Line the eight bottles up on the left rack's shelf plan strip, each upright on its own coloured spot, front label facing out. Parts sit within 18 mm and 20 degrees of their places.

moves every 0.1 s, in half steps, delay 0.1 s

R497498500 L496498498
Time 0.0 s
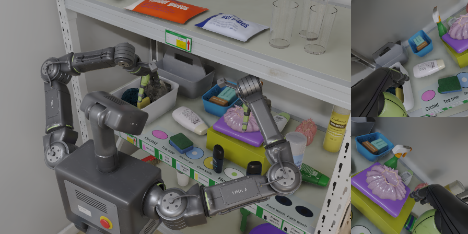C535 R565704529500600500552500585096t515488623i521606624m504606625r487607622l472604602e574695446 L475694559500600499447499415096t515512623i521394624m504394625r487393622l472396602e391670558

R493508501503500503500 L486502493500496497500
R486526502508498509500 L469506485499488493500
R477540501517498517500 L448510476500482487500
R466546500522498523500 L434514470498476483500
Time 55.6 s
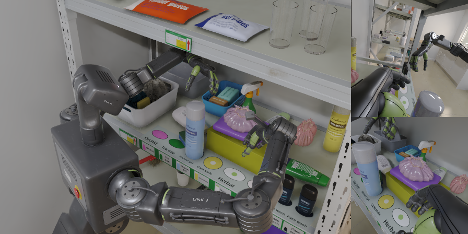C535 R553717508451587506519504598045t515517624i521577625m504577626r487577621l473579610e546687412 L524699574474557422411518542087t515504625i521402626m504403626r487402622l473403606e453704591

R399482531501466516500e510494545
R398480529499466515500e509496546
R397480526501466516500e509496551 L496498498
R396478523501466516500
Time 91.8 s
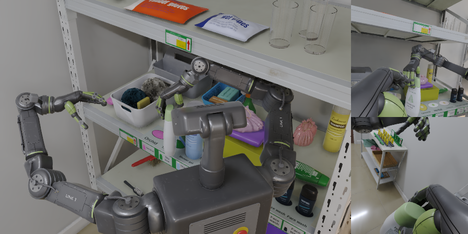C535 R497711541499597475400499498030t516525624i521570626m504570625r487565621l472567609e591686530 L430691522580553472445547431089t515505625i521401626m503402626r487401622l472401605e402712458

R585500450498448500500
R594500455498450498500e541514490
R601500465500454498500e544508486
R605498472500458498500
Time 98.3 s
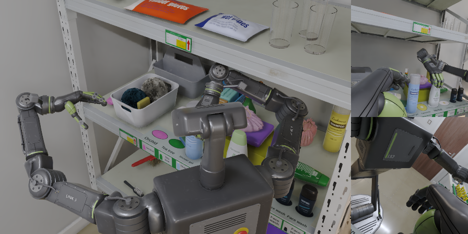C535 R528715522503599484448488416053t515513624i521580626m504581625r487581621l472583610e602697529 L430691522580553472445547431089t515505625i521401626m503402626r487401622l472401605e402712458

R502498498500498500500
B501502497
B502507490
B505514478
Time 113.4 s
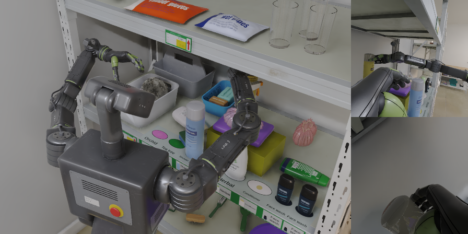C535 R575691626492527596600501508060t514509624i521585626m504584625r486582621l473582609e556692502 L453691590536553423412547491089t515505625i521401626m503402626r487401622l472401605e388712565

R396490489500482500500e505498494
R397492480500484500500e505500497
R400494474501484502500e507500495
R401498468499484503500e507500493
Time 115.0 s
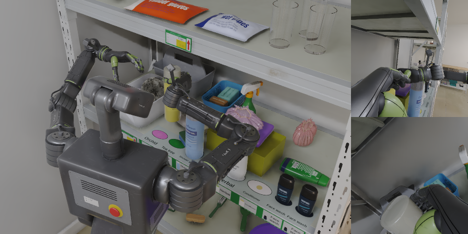C535 R491701595450527583586502551060t514509624i521585626m504584625r486582621l473582609e555709504 L453691590536553423412547491089t515505625i521401626m503402626r487401622l472401605e388711565

R444554463500488500500e477572506
R467548476e483558500
R489544488e493546493
R498526494
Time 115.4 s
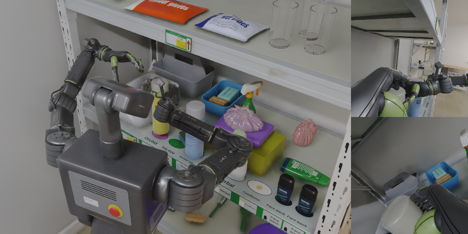C535 R483711590446527580584502555060t514509624i521585626m504584625r486582621l473582609e552720504 L453691590536553423412547491089t515505625i521401626m503402626r487401622l472401605e388712565

hold
hold
hold
Rt505543489
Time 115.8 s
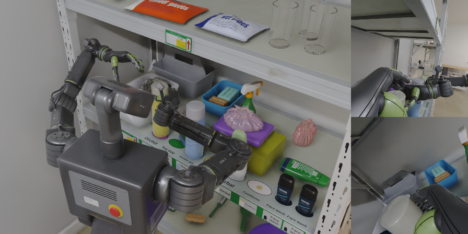C535 R483714590446527580583502555060t514509624i521585626m504584625r486582621l473582609e551723503 L453691590536553423412547491089t515505625i521401626m503402626r487401622l472401605e388712565

R502496496
R507498495
R509498496
R507496495
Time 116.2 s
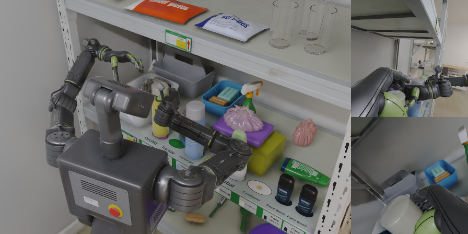C535 R484714590446527580583502555060t515509625i521585626m504584625r486582621l473582609e552724503 L453691590536553423412547491089t515505625i521401626m503402626r487401622l472401605e388712565

hold
hold
hold
hold
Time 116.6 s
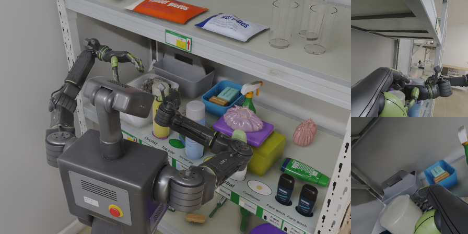C535 R484714590446527580583502555060t515509625i521585626m504584625r486582621l473582609e552724503 L453691590536553423412547491089t515505625i521401626m503402626r487401622l472401605e388712565

R501490494502500499500
R500486493505500497500
R497484492505500497500
R497492492503500498500
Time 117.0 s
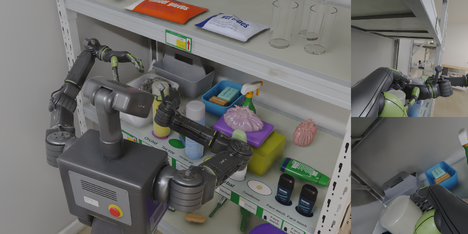C535 R483713589447526581583500555060t515509625i521585626m504584625r486582621l473582609e552723503 L453691590536553423412547491089t515505625i521401626m503402626r487401622l472401605e388712565

R498498494
R501506494
R502506496
R502506496
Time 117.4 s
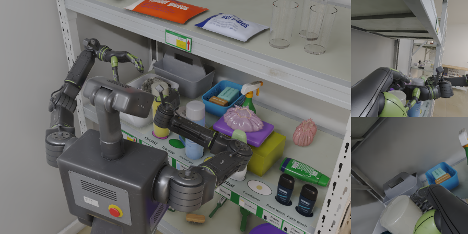C535 R483715589447526581583499555060t515509625i521585626m504584625r486582621l473582609e552725503 L453691590536553423412547491089t515505625i521401626m503402626r487401622l472401605e388712565

R502506496
R502506496
R499494496
hold
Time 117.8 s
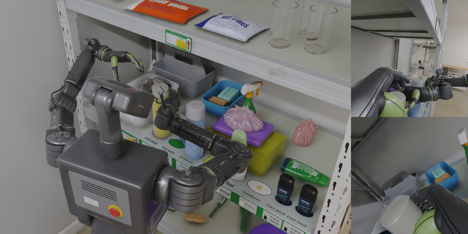C535 R483715589447526581583499555060t516509625i521585626m504584625r487581621l473582609e552725502 L453691590536553423412547491089t515505625i521401626m503402626r487401622l472401605e388712565

hold
hold
hold
hold
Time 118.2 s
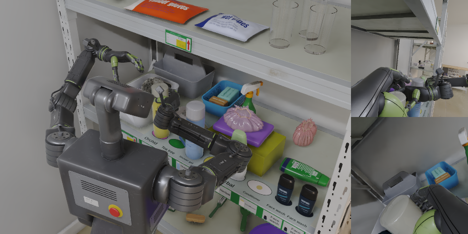C535 R483715589447526581583499555060t515509625i521585626m504584625r487581621l473582609e552725502 L453691590536553423412547491089t515505625i521401626m503402626r487401622l472401605e388712565

R502498496t502535493i499484499m501486498r501494500
R502496496t500514499i500494500m501495499r500498500
Rt500499500i500501500m500501500r500501500l500501500
Rt500497500i500503500m500503500r500503500l500503500
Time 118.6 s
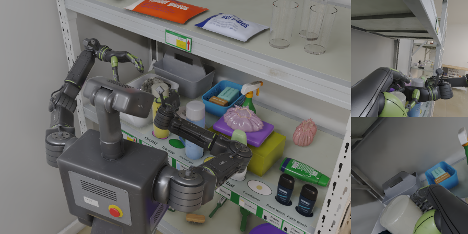C535 R483715589447526581583499555062t515508625i520586626m504584626r487582621l473582609e552726502 L453691590536553423412547491089t515505625i521401626m503402626r487401622l472401605e388712565

R501496497t501496500i500505500m500505500r500505500
Rt501488499i501512500m500512500r500512500l500512498
Rt500491500i501508500m500511500
Rt500496500i500501500m500504500r501506500
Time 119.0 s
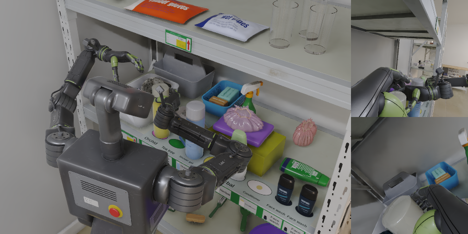C535 R483715589447525581583499555084t515497624i521597626m504596626r487593621l472594608e552725502 L453691590536553423412547491089t515505625i521401626m503402626r487401622l472401605e388712565

Rt500502500m500498499
Rt500503500m500497500
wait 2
R509482484 L502504496500496510500m501499500
R516464474 L504512495498490518500
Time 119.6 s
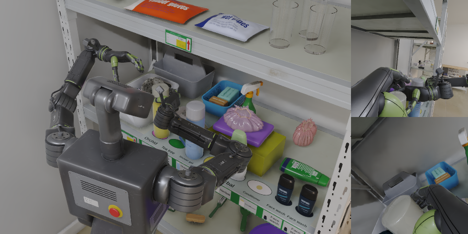C535 R483715589447526581583499555080t515499624i521594626m504594626r488594621l473593608e552725502 L453691590536553423412547491089t515505625i521401626m503402626r487401622l472401605e388712565

R523446463e528472488 L505518494496484527500
R526436456503496501500e532464483 L507522495495480535500
R513428455507486500500e537468477 L505524497495474539500
R498424455513474498500e539472471 L508524497497470541500
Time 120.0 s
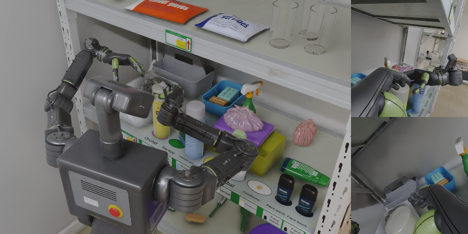C535 R488703581445524580582498557080t515499624i521594626m504594626r488594621l473593608e559719499 L454696590533558426406525479089t515505625i521401626m504401626r487401622l472401605e382710564

R490430456518464495500 L508524497497468541500
R490442453522458490500 L508520497499464537500
R496456452524456486500 L509518499502462535500
R503468447523456484500 L511518498503460532500
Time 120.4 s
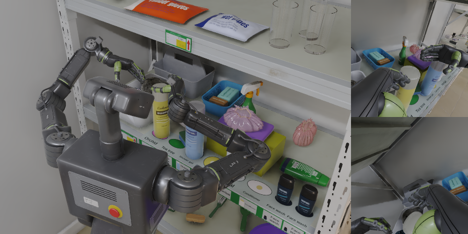C535 R485690571427518565564485576080t515499624i521594626m504594626r488594622l473593608e569715489 L455702590532566432411497455089t515505625i521401626m504401626r487401622l472401605e376707562

R509478443525458483500e549484426 L515514497506458530500
R513484441526460482500e549478419 L518512498508456526500e479478495
R516488438527462479500 L522508497510454522500
R518490437529462478500 L525504498512454518500
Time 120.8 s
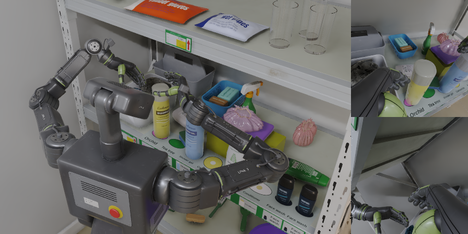C535 R486686559412519544535463586080t515499624i521594626m504594626r488594622l473593608e579711472 L458706591536576446431483429089t515505625i521401626m504401626r487401622l472401605e371703560

R520496433530464480500 L529504497517452515500
R520494430531464479500 L532500497521452510500
R521496428530464477500 L534496496521456503500
R523496427530466477500 L531494496521462498500
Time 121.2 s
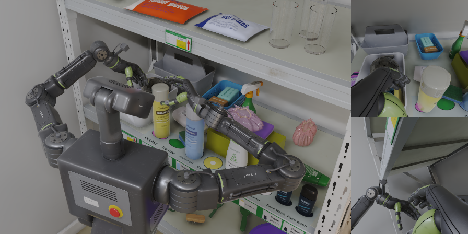C535 R490686546407525527509443582080t515499624i521594626m504594626r488594622l473593608e583703459 L464707592542585468458487410089t515505625i521401626m504401626r487401622l472401605e371701559

R524500425531466479500 L525496498517470496500
R523504424532466476500 L518496498514478495500
R522506422532466476500 L511498498508486497500
R522504422532466476500
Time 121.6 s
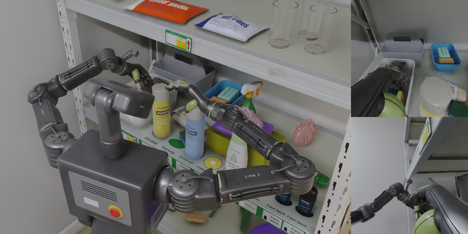C535 R496687528408538510476425562080t515499624i521594626m504594626r488594622l473593608e584693444 L470706592549586490481500402089t515505625i521401626m504401626r487401622l472401605e373699561

R524506421533466477500 L499498498
R523506419533466477500
R523506419534468479500
R524506421533468480500
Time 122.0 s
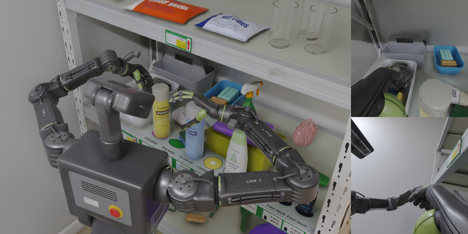C535 R502689511414551500452419534080t515499624i521594626m504594626r488594622l473593608e584694436 L471706592550586491482500402089t515505625i521401626m504401626r487401622l472401605e373699561

R524506425532468483500
R522506432529470485500
R516504445523476487500
R511504459517482489500
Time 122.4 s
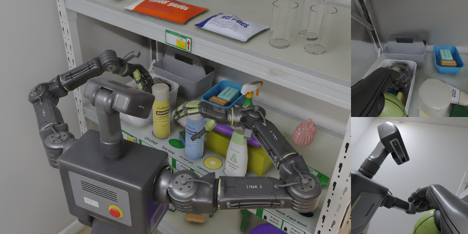C535 R508691496421561495439421504080t515499624i521594626m504594626r488594622l473593608e584695431 L471706592549586491482500402089t515505625i521401626m504401626r487401622l472401605e373699561

R503500476510488493500
R499500491
hold
hold
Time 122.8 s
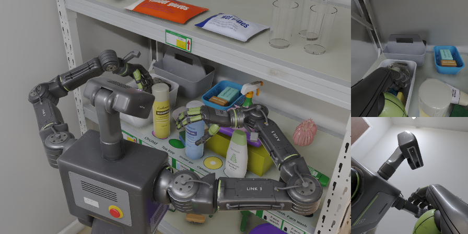C535 R509691492424564494436424494080t515499624i521594626m504594626r488594622l473593608e584695431 L471706592549586491482500402089t515505625i521401626m504401626r487401622l472401605e373699561

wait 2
R497498499
R496498501 L499498496
hold
L499498498
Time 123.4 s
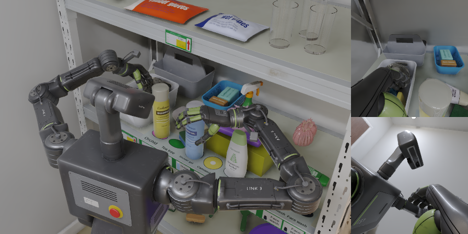C535 R509691492424564494436424495080t515499624i521594626m504594626r488594622l473593608e584695431 L471706592549586491482500402089t515505625i521401626m504401626r487401622l472401605e373699561

hold
hold
L515506494
L532514490
L544518487501498502500e536496514
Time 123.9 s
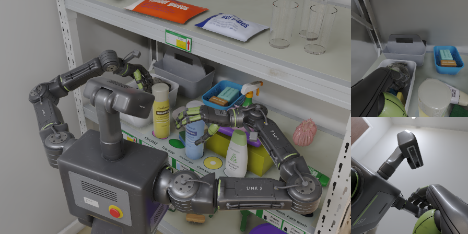C535 R508691492424564494436424495080t515499624i521594626m504594626r488594622l473593608e584695431 L473708592550586491482500402089t515505625i521401626m504401626r487401622l472401605e376700562

L547518487r500501500l500501501
R498498497 L542516491500498500500t500490502i500505501m500502500
L532514493t500496500i500504500m500504500r500504500l500502501
L518510495l500503501
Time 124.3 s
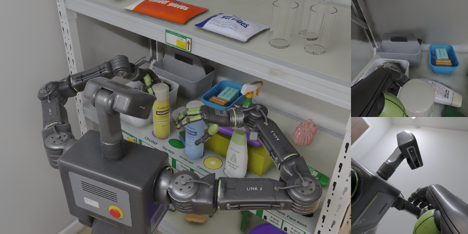C535 R509691492424564494436423495080t515499624i521594626m504594626r488594622l473593608e584695431 L482711590549587492483500401086t515503625i521402626m504401626r487402622l473402606e382699564

L509504496i500501499m500503499r500503500
Lt500498500i500502500m500501500
Lt501480501i500510501m500506500
Lt500497500i500502500m500502500r500506500l499501501
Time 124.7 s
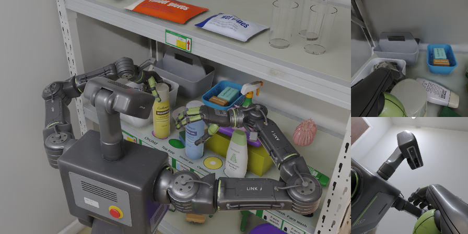C535 R509691492424564494436424495080t515499624i521594626m504594626r488594622l473593608e584695431 L485713589549587492483500401077t515499625i521407626m504406625r487405622l473408608e385700565

Lt500487500i500507500m500505500r500507500
Lt501476497i500514500m500508500
L498498497t502463493i500521499m500511499
Lt502467493
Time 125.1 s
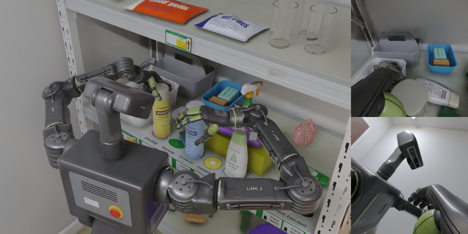C535 R509691492424564494436423495080t515499624i521594626m504594626r488594622l473593608e584695431 L485713589549587492483500401062t515488626i521412626m504410625r487412622l472410609e385700565

L498492497t502464490i499525497m500516498r500506500l500506500
L497484499t502464490i499526497m500517498r500507500l500507500
L497474499t503463489i499526496m500517497r501505499l500505500
L496462498r501505499
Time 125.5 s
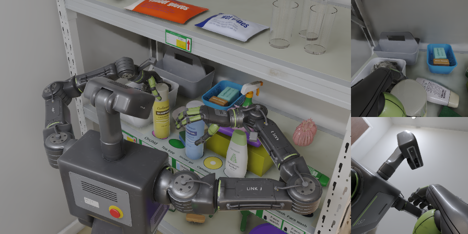C535 R509691492424564494436423495080t515499624i521594626m504594626r488594622l473593608e584695431 L485713589549587491483499401060t514488625i521413626m504411626r487415622l472415609e385700565

L498462497
L498466497t505460489i499522497m501514498
L496476498
hold
